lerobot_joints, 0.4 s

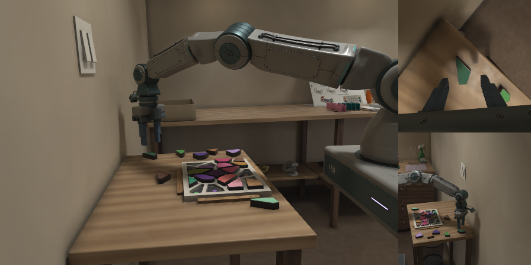R joints 22 69 -28 42 28 74 -2, 668 -362 63, 0 1 -100, -62 -78 -1, 51. Torso joints 496. Base. Camera 494 641 288, 1 -98 -20, -100 0 -3
{"j1.pos": 21.7, "j2.pos": 69.0, "j3.pos": -28.2, "j4.pos": 41.5, "j5.pos": 28.0, "j6.pos": 74.3, "j7.pos": -2.4, "grip.pos": 46, "t1.pos": 496.3, "forward.pos": 0.0, "left.pos": 0.0, "turn_left.pos": 0.0}

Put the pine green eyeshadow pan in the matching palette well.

{"j1.pos": 21.8, "j2.pos": 69.9, "j3.pos": -28.0, "j4.pos": 41.3, "j5.pos": 28.0, "j6.pos": 73.6, "j7.pos": -2.3, "grip.pos": 34, "t1.pos": 496.3, "forward.pos": 0.0, "left.pos": 0.0, "turn_left.pos": 0.0}
